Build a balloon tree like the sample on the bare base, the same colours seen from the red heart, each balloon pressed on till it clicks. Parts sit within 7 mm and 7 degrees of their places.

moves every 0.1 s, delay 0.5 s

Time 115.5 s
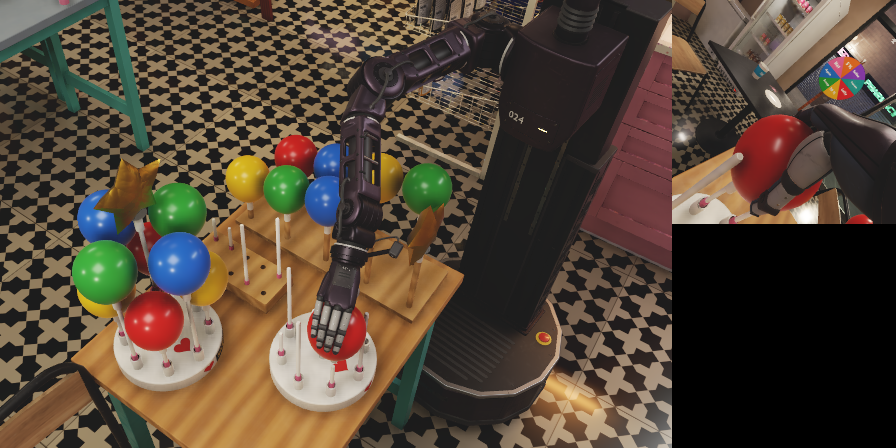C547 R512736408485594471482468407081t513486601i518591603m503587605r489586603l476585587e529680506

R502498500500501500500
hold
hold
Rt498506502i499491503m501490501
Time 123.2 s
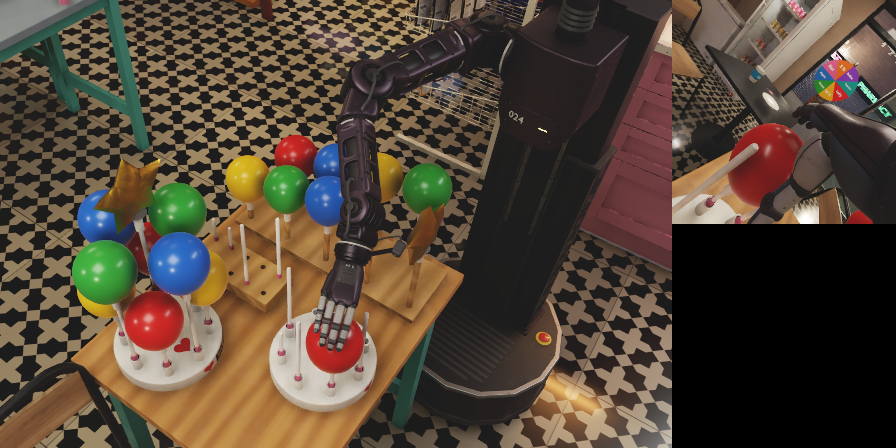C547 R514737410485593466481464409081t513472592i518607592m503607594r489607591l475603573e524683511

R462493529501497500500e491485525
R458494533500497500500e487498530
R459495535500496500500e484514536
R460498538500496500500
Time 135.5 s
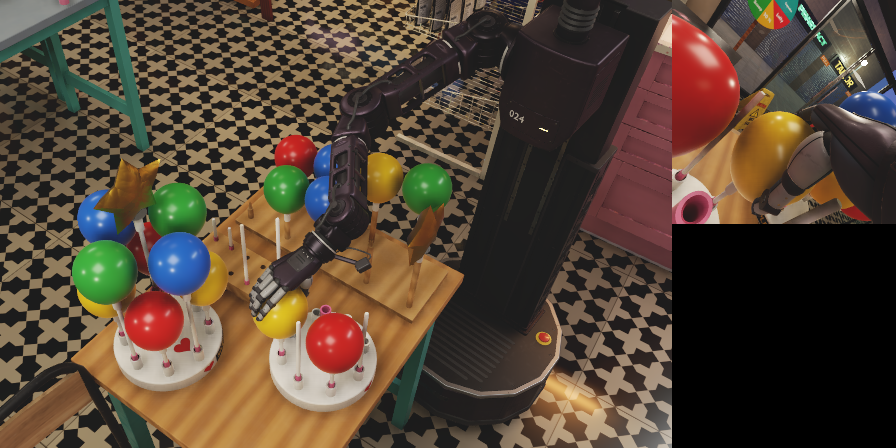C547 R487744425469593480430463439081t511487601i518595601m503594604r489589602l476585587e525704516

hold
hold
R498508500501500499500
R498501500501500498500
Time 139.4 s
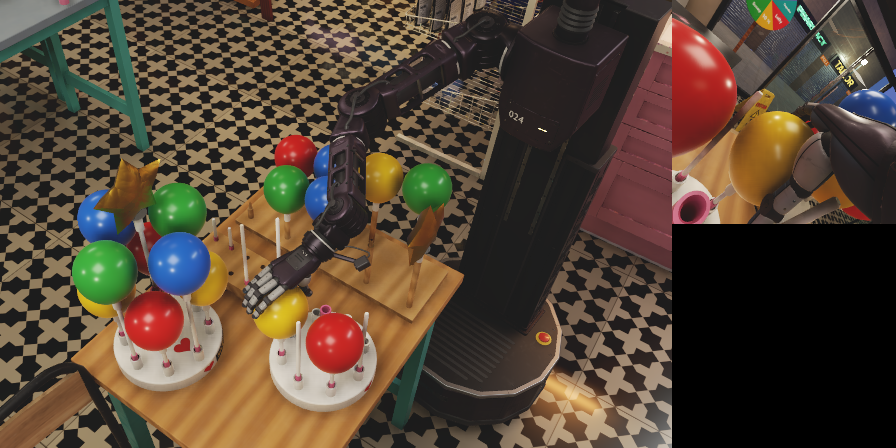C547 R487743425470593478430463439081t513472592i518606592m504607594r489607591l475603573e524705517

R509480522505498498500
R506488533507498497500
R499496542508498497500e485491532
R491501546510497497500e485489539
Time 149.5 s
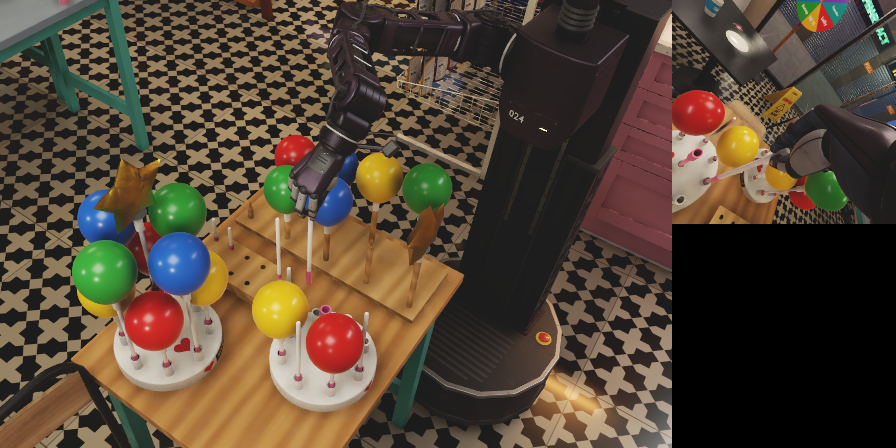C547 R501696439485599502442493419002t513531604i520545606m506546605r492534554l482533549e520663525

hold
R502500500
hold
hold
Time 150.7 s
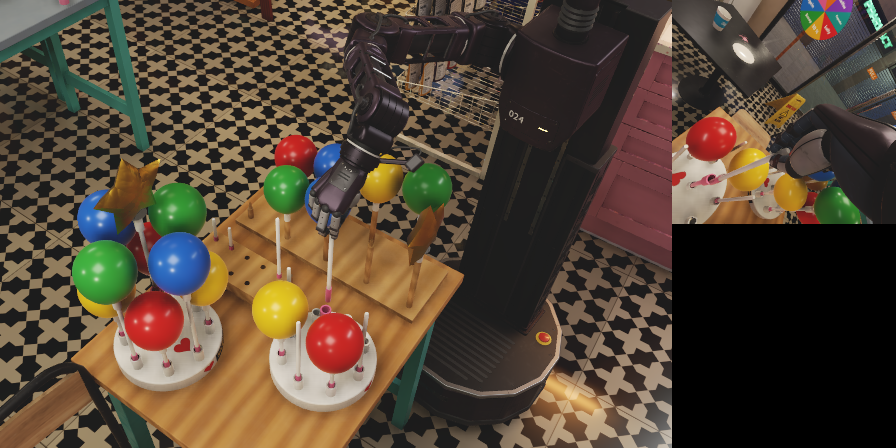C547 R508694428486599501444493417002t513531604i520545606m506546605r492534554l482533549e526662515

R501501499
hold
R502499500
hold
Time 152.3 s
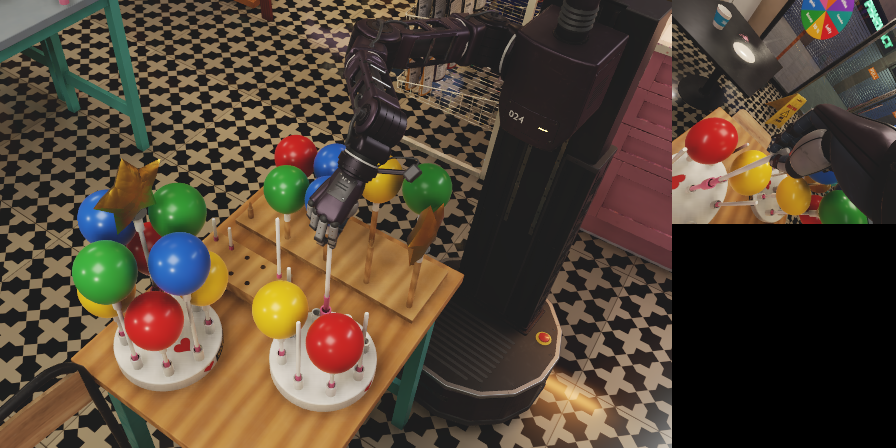C547 R508697426486599501444493417002t513531604i520545606m506546605r492534554l482533549e526664513

hold
hold
hold
hold
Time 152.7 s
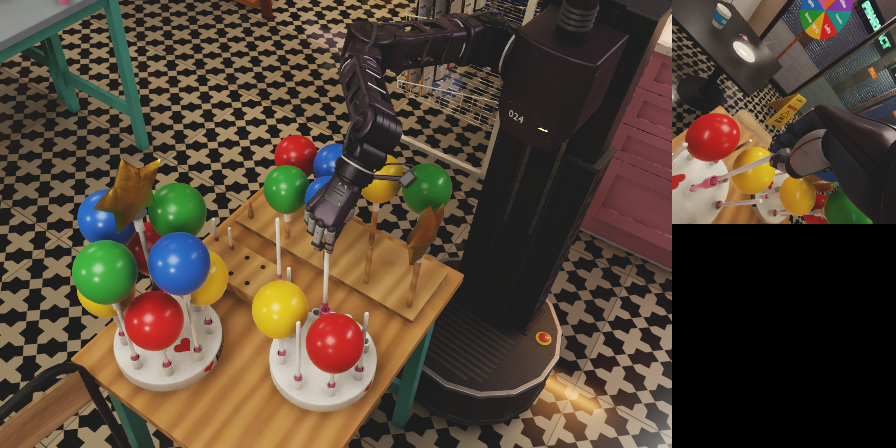C547 R507702428486599499444491418002t513531604i520545606m506546605r492534554l482533549e524666515

R503503502499500500500
R503507504498500501500
R503509504
R503507502
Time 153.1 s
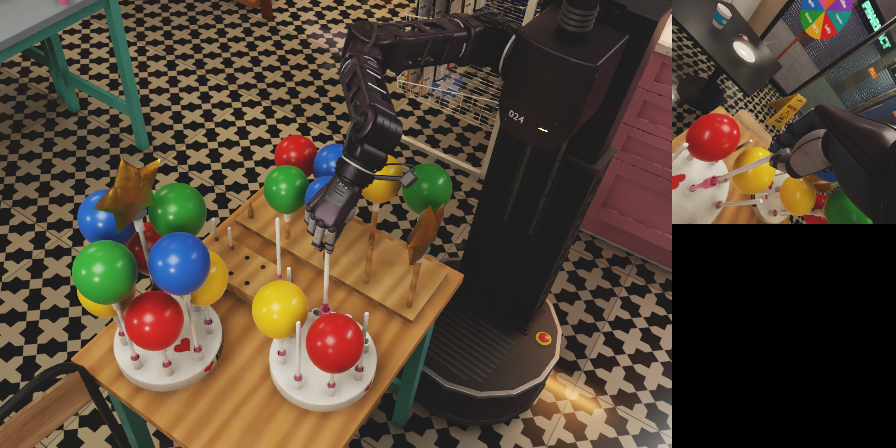C547 R507702428486599499444491418002t513531604i520545606m506547605r492534554l482533549e524666515

R502504501
hold
R501500500499500500500
hold
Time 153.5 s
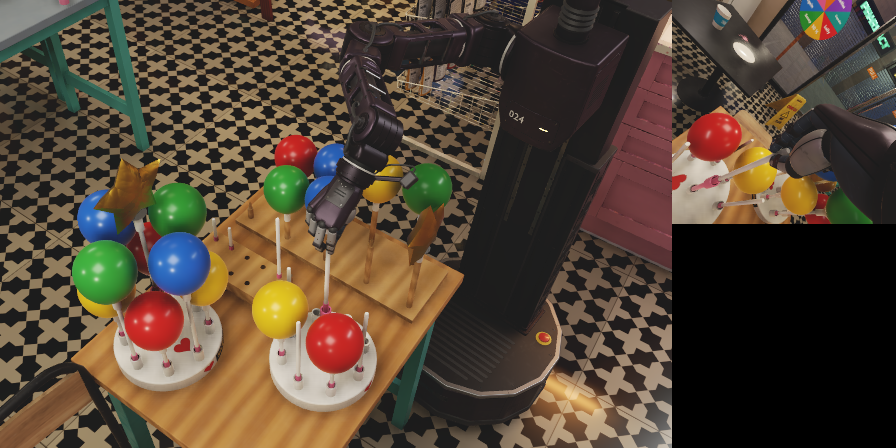C547 R507703428486599499444491418002t513531604i520545606m506546605r492534554l482533549e523667516

hold
hold
hold
hold
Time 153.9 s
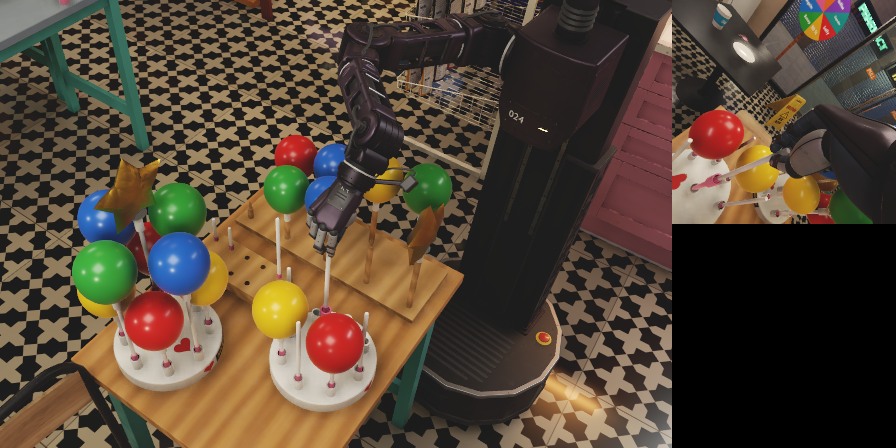C547 R508705429485599498444489418002t513531604i520545606m506546605r492534554l482533549e522668517

R502500500
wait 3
Rt500501500
Rt500499500i500499500m500499500
Rt500498500i500502500m500502500
Rt500496500i500505500m500505500
Rt500493500i500512500m500509500
Rt500495500i500509500m500506500r500500501l500500501
R502499501
Ri500501500r500500501
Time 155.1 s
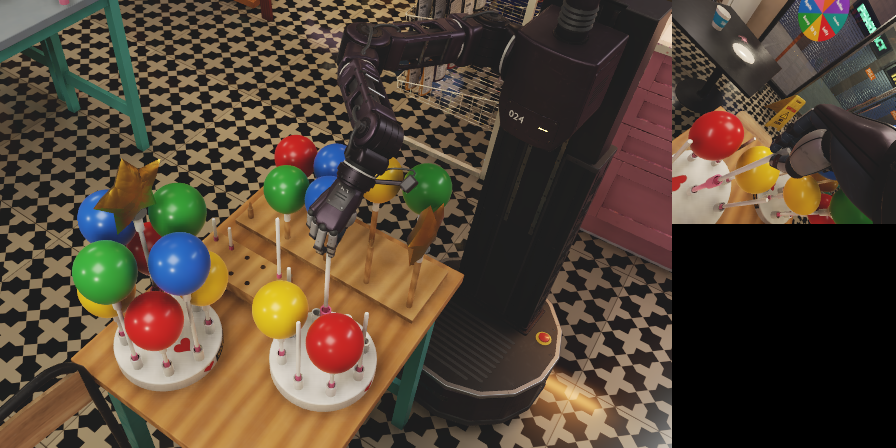C547 R508705429485599497444489418002t513531605i520545606m505546605r492534554l482533549e522668517

hold
hold
hold
hold
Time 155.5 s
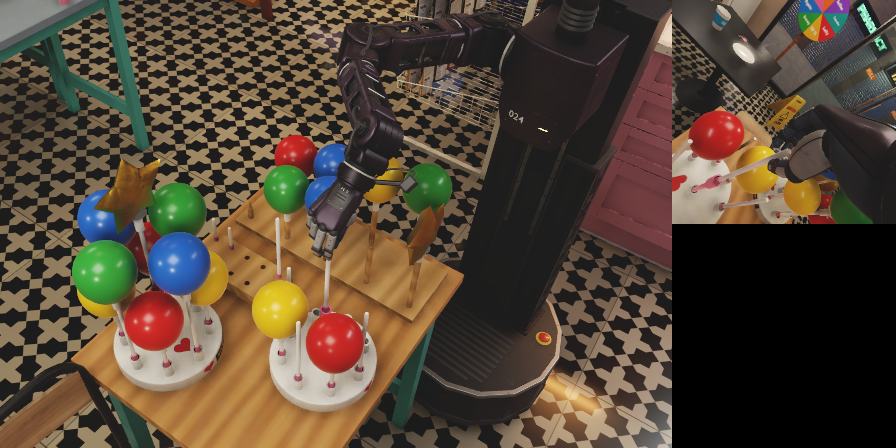C547 R508706428485599497444489418014t513526605i520552606m506553605r492534554l482533549e522668517

R502490500t500497500i500503500m500503500
R502481500e503488499
R502475500m500503500
R501476501
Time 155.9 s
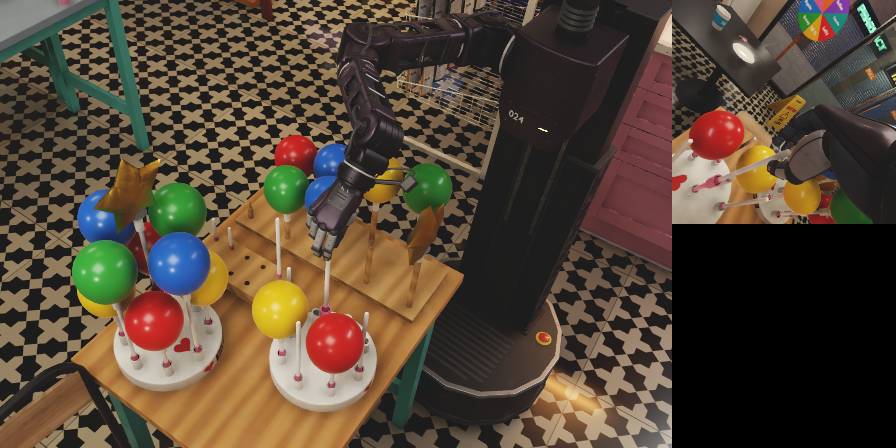C547 R508705429485599497444489418017t513524604i520555606m506554605r492534555l482533550e522668517

R498484507501498500500
R493494515501497501500
R488503525500497501500
R485509532500496501500
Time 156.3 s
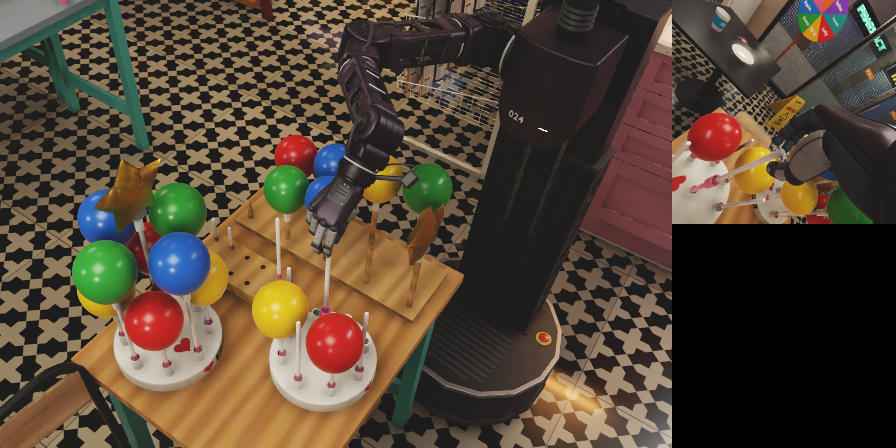C547 R508703429485599497444489418020t513523604i520556606m506556605r492534555l482533550e523666517

R483515537501495500500
R481519540501494500500e483509541
R480522541502493500500
R480523540501493501500
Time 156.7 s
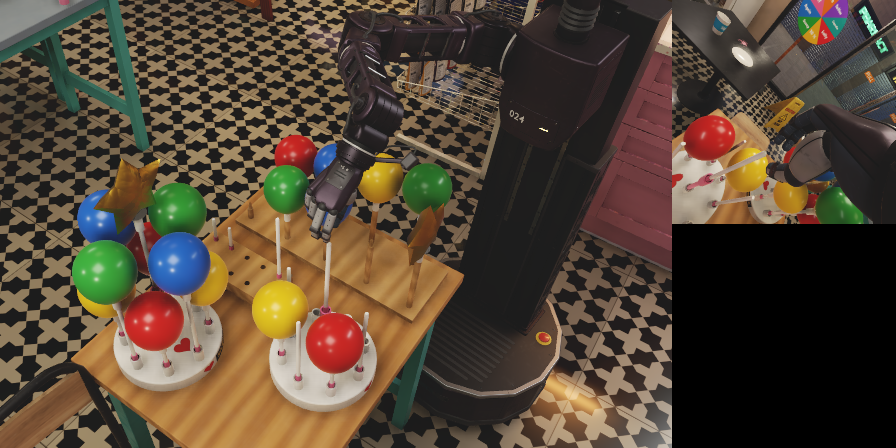C547 R506695431485599497446489417024t513521604i520558606m506558605r492534555l482533550e522663520

R481523536501494501500
R483521530501495501500
R488518522501496500500
R493514516
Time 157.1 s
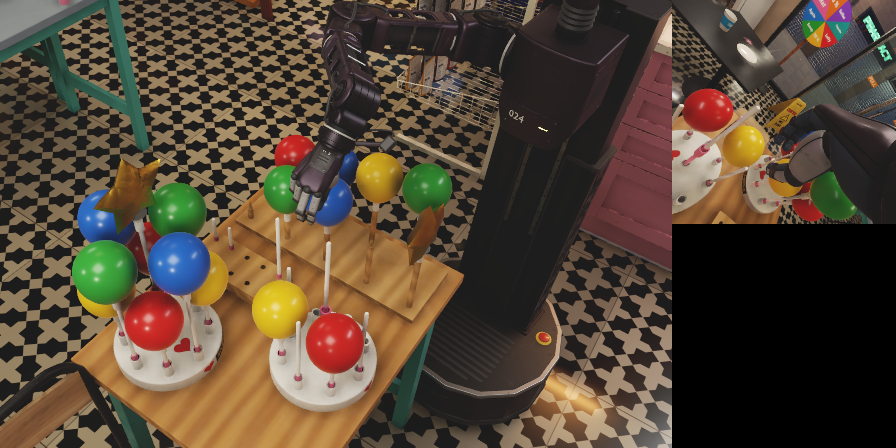C547 R499701446484599497452489413024t513521604i520558606m506558605r492534555l482533550e515667536

R497508509501499500500
hold
hold
hold
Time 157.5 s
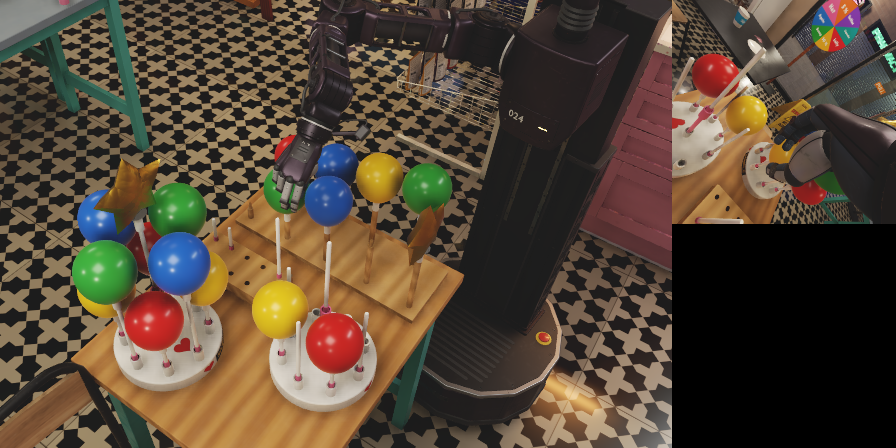C547 R492710460483599497459490409024t513521604i520558606m506558605r492534555l482533550e512673552

R501499500 B499497505
B497489519
B496480534
B495477539
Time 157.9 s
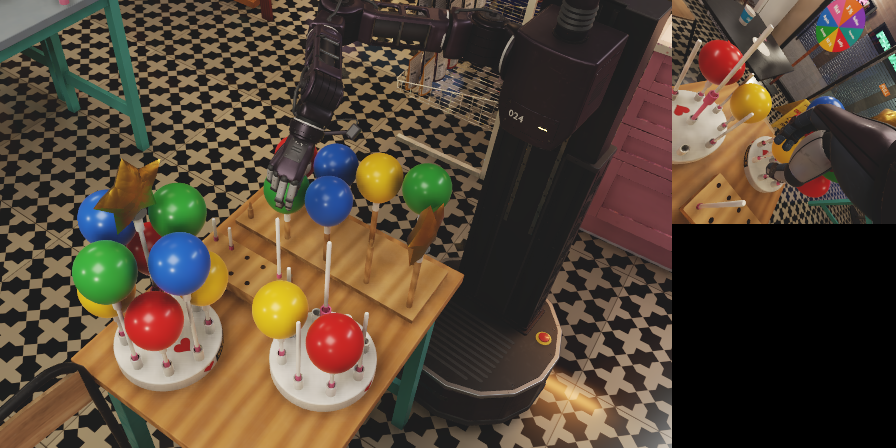C547 R489715466483599497462491408024t513521604i520558606m506558605r492534555l482533550e512675556

B496482530
B498491514
B501489503
B503478501
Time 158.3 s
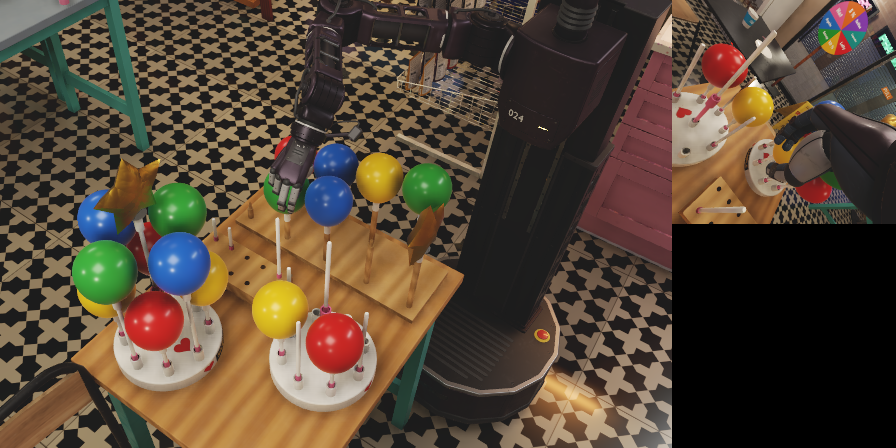C547 R491715463483599497465491407024t513521604i520558606m506558605r492534555l482533550e510675555

B505463503
B506454504
B506452504
B505458504
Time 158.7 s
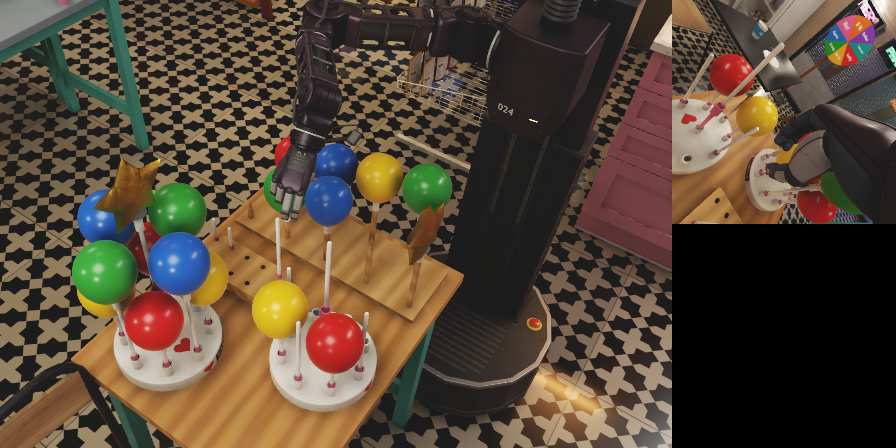C547 R491715459484599495472491404024t513521604i520558606m506558605r492534555l482533550e505675550

B504468504
B502483502
hold
hold
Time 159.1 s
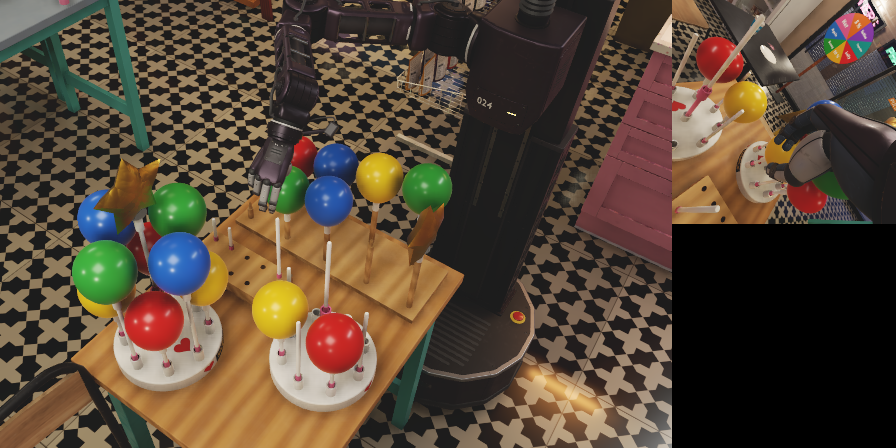C547 R478715465484599495473491404024t513521604i520558606m506558605r492534555l482533550e493675556

hold
hold
hold
hold
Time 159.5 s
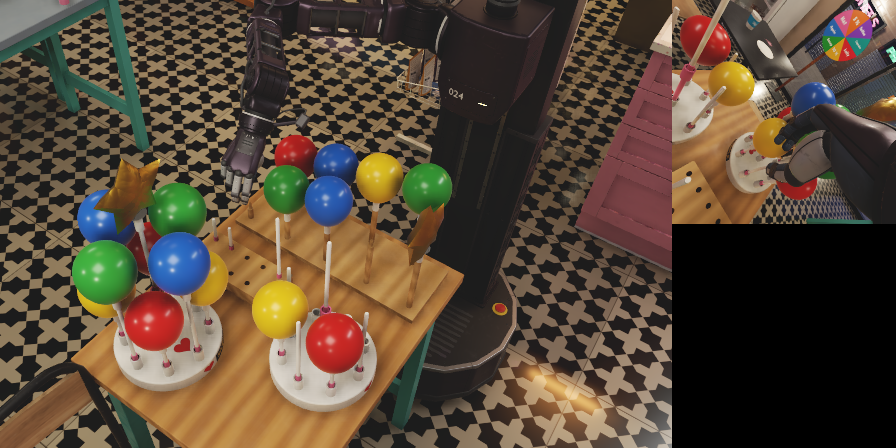C547 R468715470484599495474491404024t513521604i520558606m506558605r492534555l482533550e480675561

hold
hold
hold
hold
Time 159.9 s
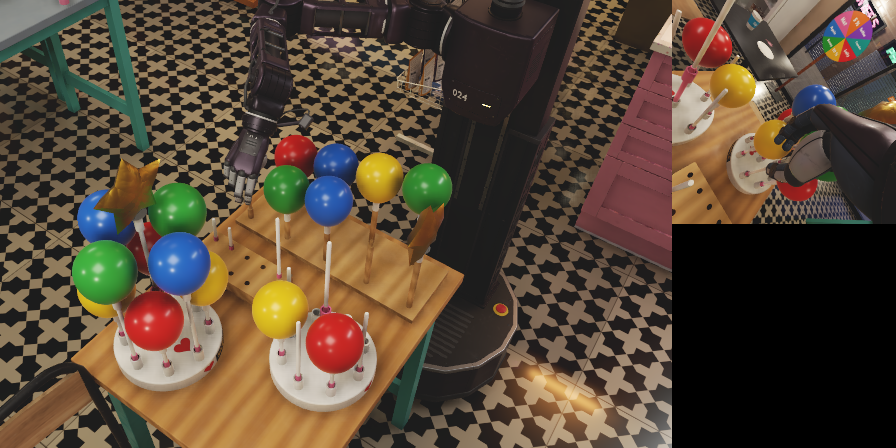C547 R469715469484599495474491404024t513521604i520558606m506558605r492534555l482533550e481675561

R497507506500499500500
R492516512500498500500
R488526519500497501500
R485532523500496501500
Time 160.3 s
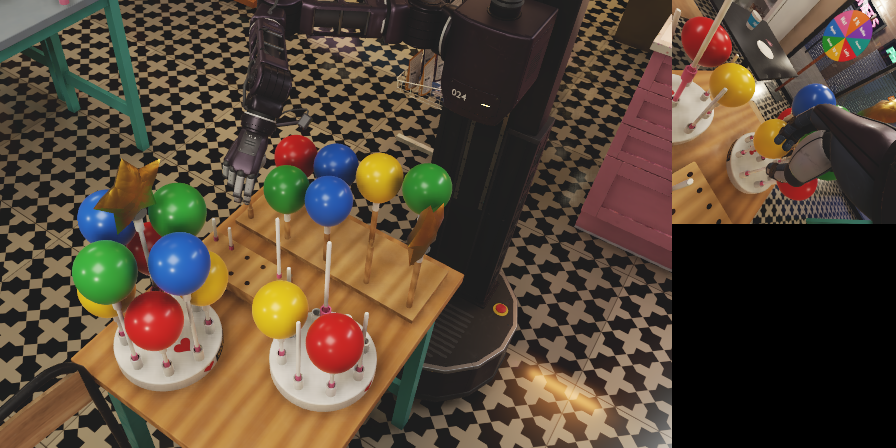C547 R469715469484599495474491404024t513521604i520558606m506558605r492534555l482533550e480675561

R482538527501495501500
R480541529501495501500
R480542529500495501500
R480542529500495501500
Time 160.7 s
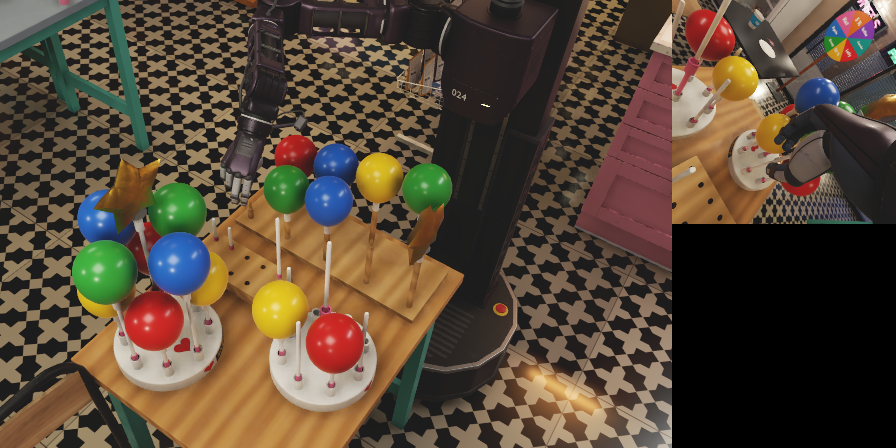C547 R467719472484599495475491403024t513521604i520558606m506558605r492534555l482533550e480677563

R480541529500495501500
R481541530501495501500
R482539528501495501500e502509510
R484536525500496501500e501509505
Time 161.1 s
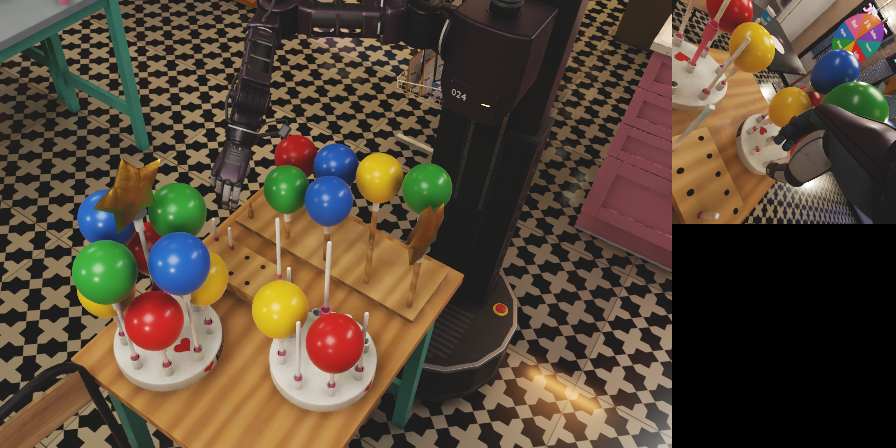C547 R459736484483598495482492402024t513521604i520558606m506558605r492534555l482533550e480683573

R488529519
R492522514500498500500
R496511507
hold
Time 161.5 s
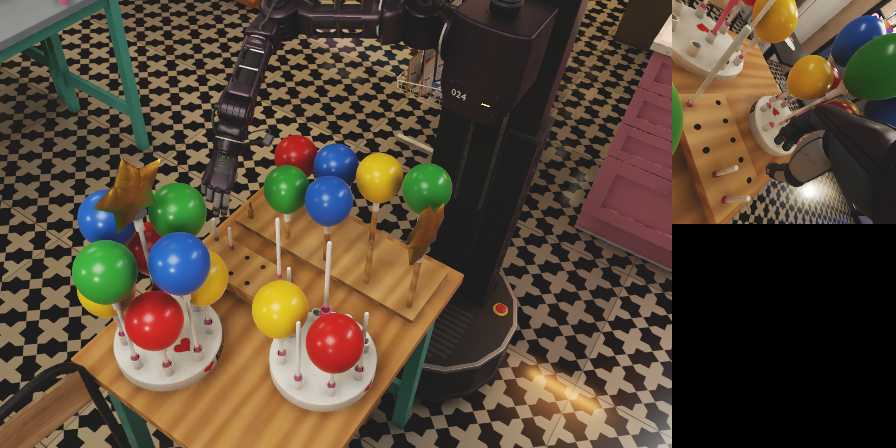C547 R452751495482598494489492401024t513521604i520558606m506558605r492534555l482533550e481689581

hold
hold
hold
hold
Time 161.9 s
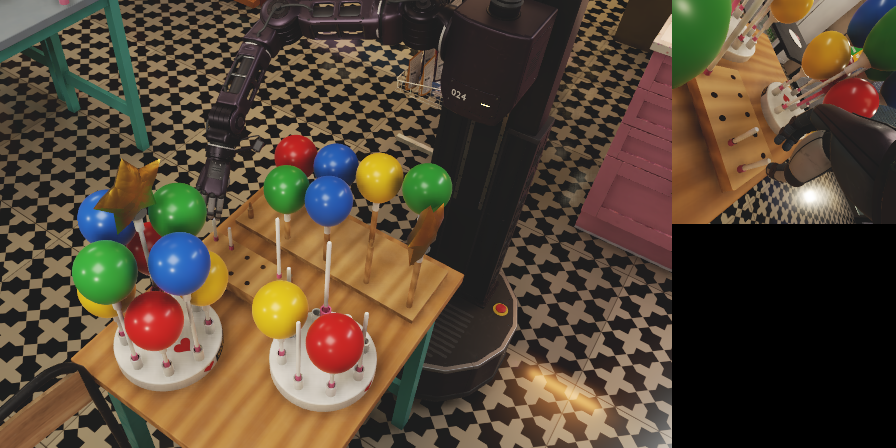C547 R446764504482598493493492401024t513521604i520558606m506558605r492534555l482533550e481692582

R502499499
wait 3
R500511499t500506500i500493500m500494500
R498521499501501501500
R497523499i500492499m500494500
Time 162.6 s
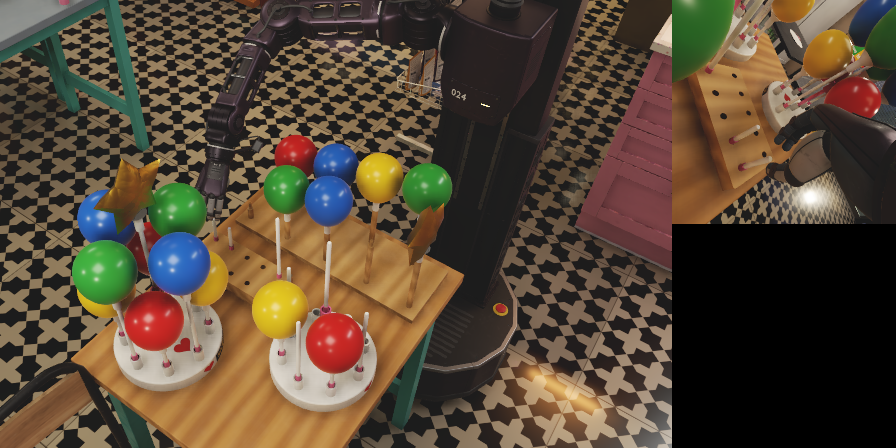C547 R446764504482598493494492401024t513521604i520558606m506558605r492534555l482533550e481693582

R498516498500500500500t500504500i500494499m500494500
R500509499t500504500m500495500
R501503500t500504500
Rt500503499i499498500m500498499
Rt500504499i499497500m500497499r500500498l500500498
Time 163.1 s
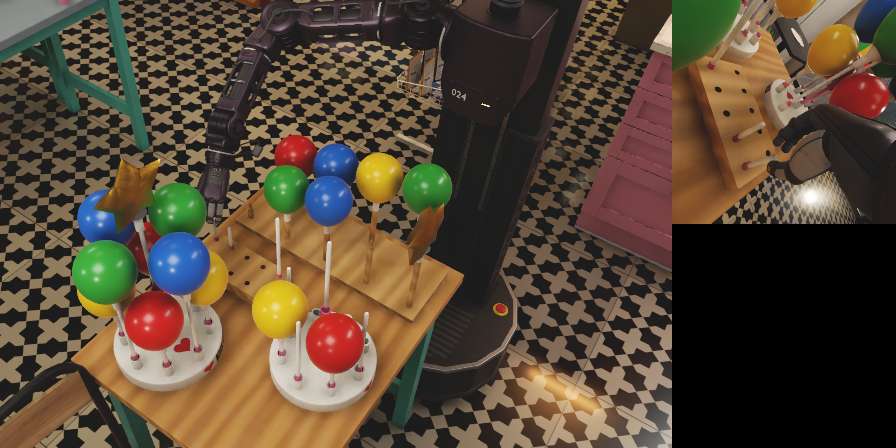C547 R446769504482598494493492401015t513525605i520553606m506554606r492534555l482533550e481695580

Rt500502499i500499500m500498499r499500500l501500500
Rt500504499i500499499m500498499r500500499l500500499
Rr500501498l500500499
Rr500500498l500500498
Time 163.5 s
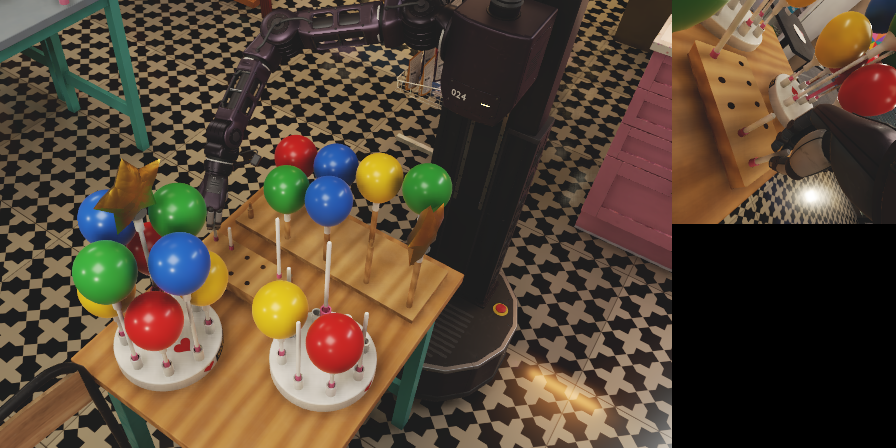C547 R445774503482598494493492401006t513529605i520547605m506548606r492534555l482533550e482698578

Rm499498499r500500498
Rr500501498l500501498
R501497500
R501490500
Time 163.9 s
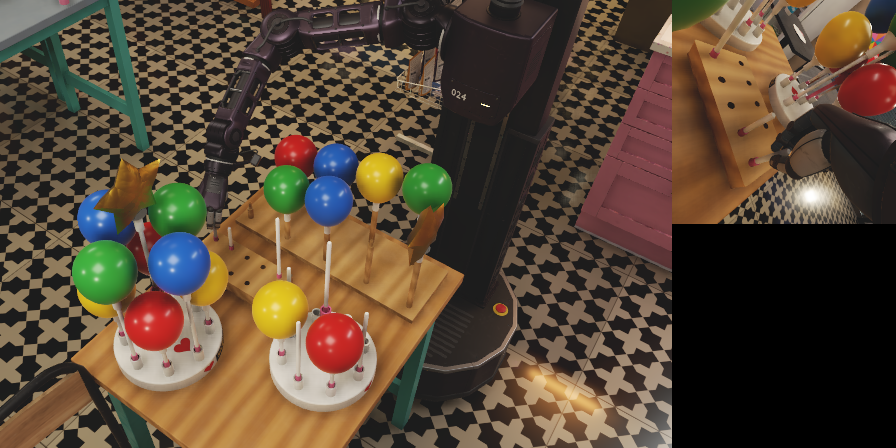C547 R445774503482598494493492401002t513531604i520546605m506546605r491534554l482533549e482698578

R502482500
R502473500
R502470500
R502479500
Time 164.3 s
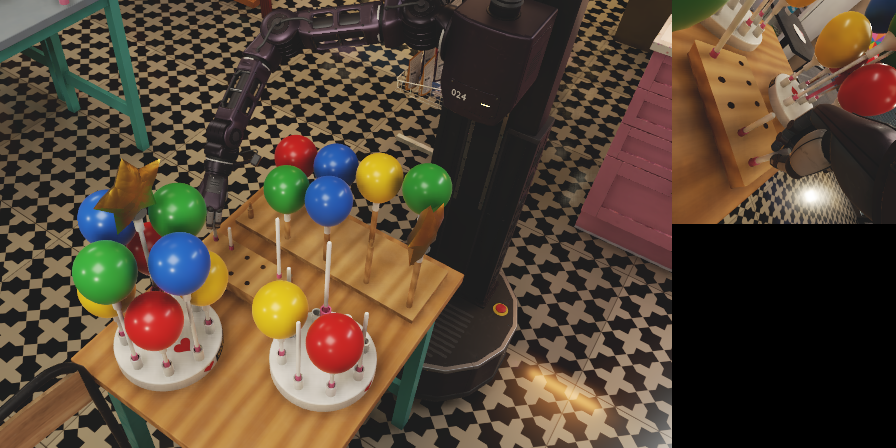C547 R445774503482598494493492401002t513532604i520546605m505546605r492534552l482533547e482698578

hold
hold
hold
hold
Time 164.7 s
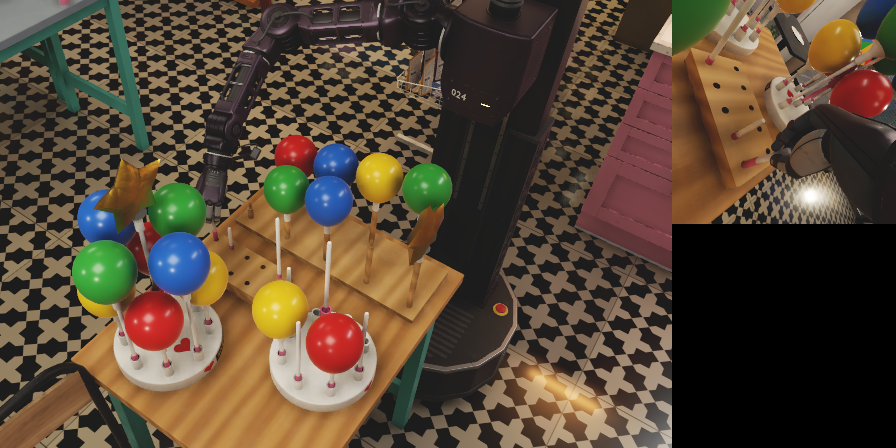C547 R445769503482598494493492401001t513532604i520546605m505546605r492535551l482534546e482695580

R502493499500499500500
R502486499500498500500
R505475496500497500500
R509467492500495500500e499487503
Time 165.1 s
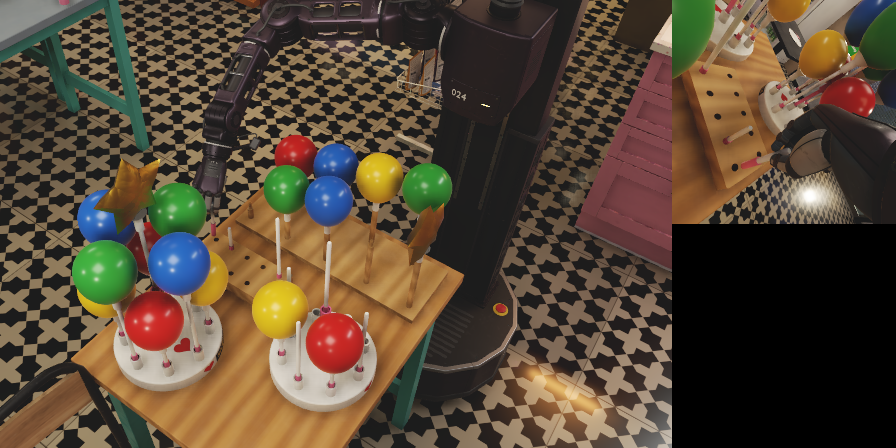C547 R445762503482598494493492401001t513532604i520546605m505546605r492535551l482534546e481693582

R516461485500493500500e499485500
R522460479500493499500e498486494
R528462473500492499500
R532466470501492499500
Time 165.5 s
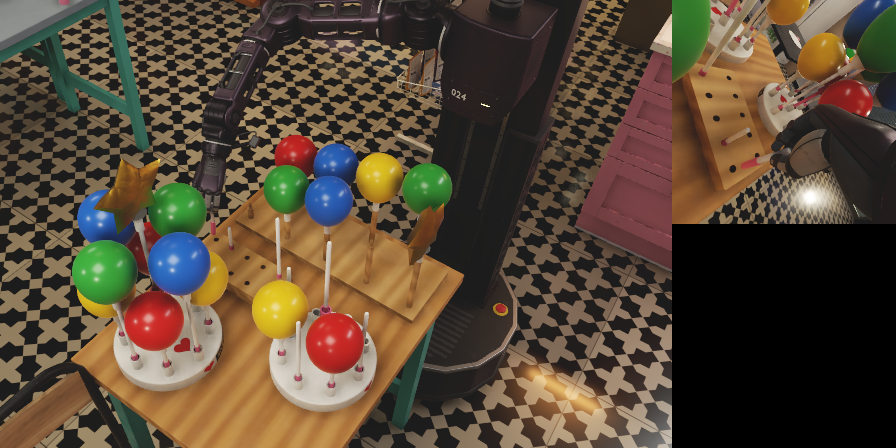C547 R445760503482598493494492400001t513532604i520546605m505546605r492535551l482534546e481692583

R537470468500492499500
R540475467500492499500t499503499i499498500
R542479466500491499500
R543484466500491499500
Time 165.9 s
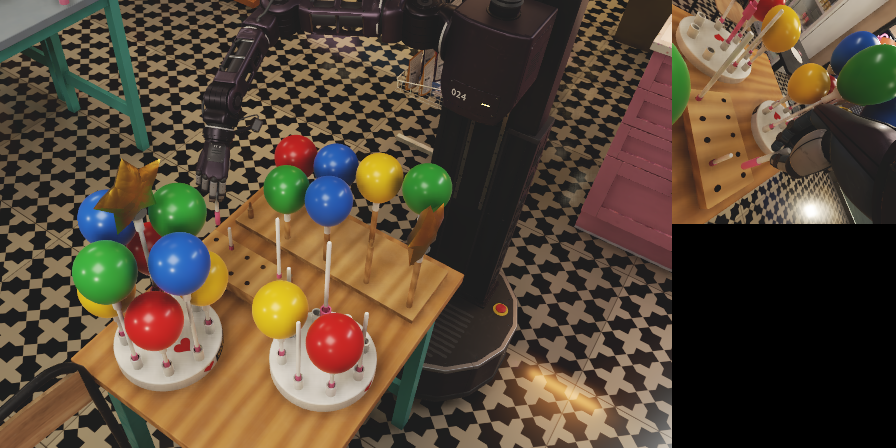C547 R449747498483598492502492400001t513532604i520546605m505546605r492535551l482534546e481686582

R544489466500492499500e502494469
R545493467500492499500e504492466
R546497468500492499500e505496467
R548501468500492499500e507500465
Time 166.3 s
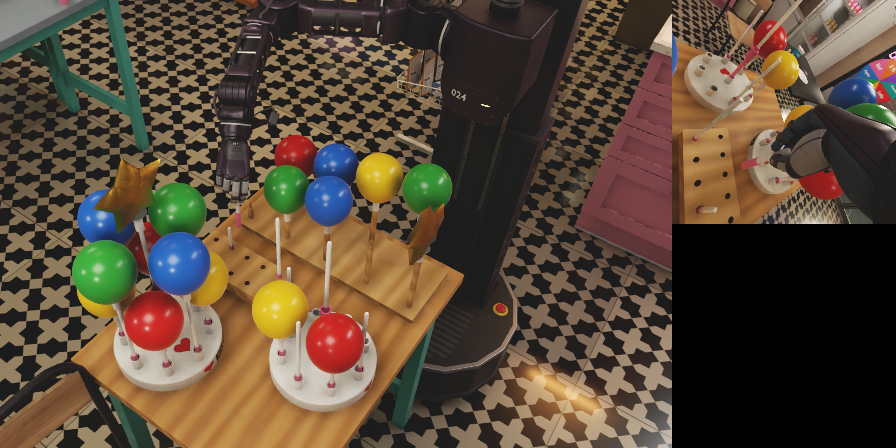C547 R464733484486599490514492401001t513532604i520546605m505546605r492535551l482534546e480683575

R548506469500492499500e509503463
R547512470500492500500e511505464
R546515471500493500500e514505462
R546519473500494499500
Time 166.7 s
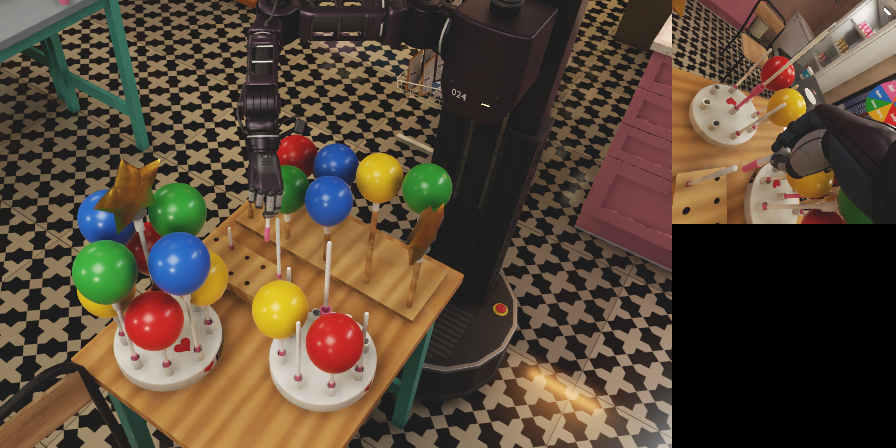C547 R479728470488599489525493403001t513532604i519546605m505546605r492535551l482534546e480680561

R544524475500495499500
R541528476
R537533478
R531534481
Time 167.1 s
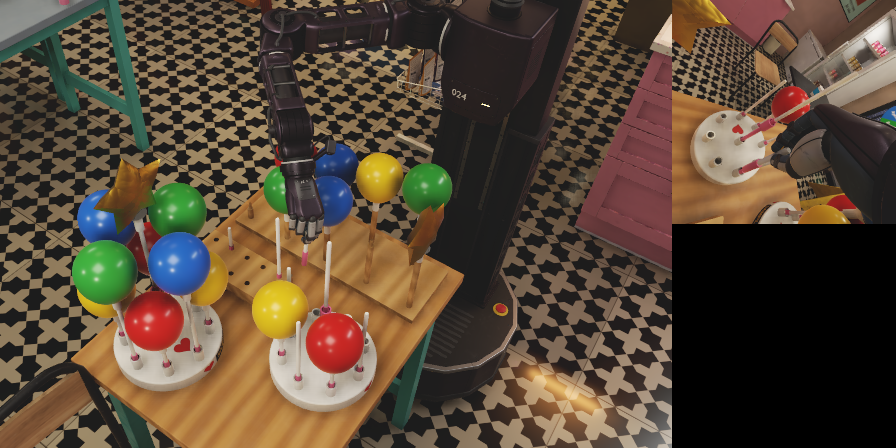C547 R500730455490599489537493407001t513532604i519546605m505546605r492535551l482534546e483681546

R524534484
R517530488e516516483
R510522493
R505513496
